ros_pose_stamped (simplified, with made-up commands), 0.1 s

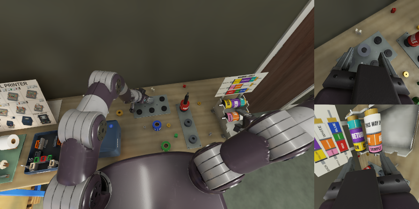R 306 -506 172, 77 -7 -64, -64 0 -77, 74. L 577 -40 108, 46 -47 -75, -72 -70 0, 75. Base. Camera 11 -13 902, 53 -9 -85, -16 -99 0
right_pose: {position: {x: 0.3058, y: -0.5058, z: 0.1722}, orientation: {x: -0.630, y: 0.649, z: -0.322, w: 0.279}}
right_gripper: {position: 0.0739}
left_pose: {position: {x: 0.5772, y: -0.0400, z: 0.1079}, orientation: {x: 0.862, y: -0.366, z: 0.325, w: 0.136}}
left_gripper: {position: 0.0748}
base: {forward: 0.0000, left: 0.0000, turn_left: 0.000}

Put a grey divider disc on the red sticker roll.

right_pose: {position: {x: 0.3056, y: -0.5062, z: 0.1720}, orientation: {x: -0.630, y: 0.649, z: -0.322, w: 0.280}}
left_pose: {position: {x: 0.5793, y: -0.0366, z: 0.1068}, orientation: {x: 0.863, y: -0.363, z: 0.325, w: 0.133}}
